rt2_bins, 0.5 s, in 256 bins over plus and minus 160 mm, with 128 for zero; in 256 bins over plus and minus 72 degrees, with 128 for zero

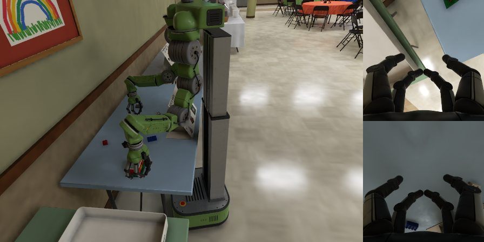R 418 -323 843, 0 1 -100, -81 -58 -1, 82, tips 18 -50 146, 18 49 147, -18 8 146, -18 -8 146. L 335 463 976, 0 0 -100, -72 -69 0, 76, tips 18 46 147, 18 -46 146, -18 -8 147, -18 8 147. Base. Camera 205 1171 1680, -8 -84 -54, -99 13 -6

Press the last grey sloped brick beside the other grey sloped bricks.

0 132 28 115 128 128 73 89 128 128 128 128 128 128 128 128 128 128 128 128 128 128 128 128 128 128 101 128 128 128 128 128 128 128 128 128 128 128 128 128 128 128
